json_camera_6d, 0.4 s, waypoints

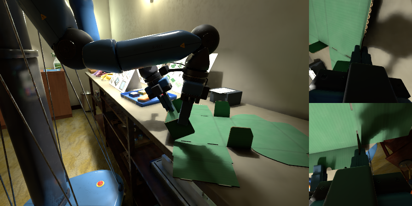R 87 50 458, -16 92 34, -19 31 -93, 2. L 63 24 611, 49 85 18, -85 42 32, 7. Base. Camera 272, 0 -95 -32
{"right": {"position": [0.087, 0.050, 0.458], "rotation": [0.968, 0.217, -0.130, -0.195, 0.312, -0.930], "gripper": 0.002}, "left": {"position": [0.063, 0.024, 0.611], "rotation": [-0.198, 0.306, -0.931, -0.849, 0.421, 0.319], "gripper": 0.007}, "base": [0.000, 0.000, 0.000]}

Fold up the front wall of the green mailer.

{"right": {"position": [0.086, 0.051, 0.459], "rotation": [0.967, 0.216, -0.133, -0.197, 0.311, -0.930], "gripper": 0.042}, "left": {"position": [0.064, 0.024, 0.611], "rotation": [-0.192, 0.306, -0.932, -0.850, 0.423, 0.314], "gripper": 0.000}, "base": [0.001, 0.000, 0.000]}
